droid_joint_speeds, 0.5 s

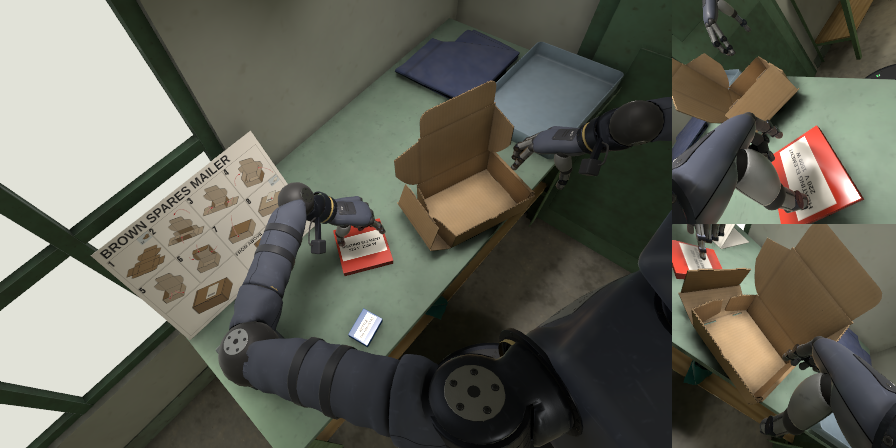R joints 80 76 -89 140 55 -61 50, 404 -215 957, -2 0 -100, 92 39 -2, 85, tips 15 -2 124, 21 98 127, 4 99 125, -13 99 122, -28 99 105. L joints 68 48 -80 87 114 -68 -75, 504 178 876, 0 -5 -100, 22 97 -5, 57, tips 15 1 125, 15 -98 126, 6 -44 75, -10 -40 66, -21 -39 60. Torso joints 694. Camera 69 321 1712, 51 -11 -86, -43 -89 -14

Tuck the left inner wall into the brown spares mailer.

[-0.12, -0.73, -0.02, -0.15, -0.17, -0.71, 0.97, 0.55, 0.000, 0.034, 0.001, 0.000, -0.032, 0.001, 0.000, -0.038, 0.000, 0.000, -0.036, -0.001, 0.001, -0.035, 0.003, -0.21, 0.13, 0.18, -0.04, 0.45, 0.08, -0.29, 0.58, 0.000, -0.009, 0.000, 0.000, 0.014, 0.000, 0.000, 0.000, 0.000, 0.000, 0.000, 0.000, 0.000, 0.000, 0.000, -0.001]
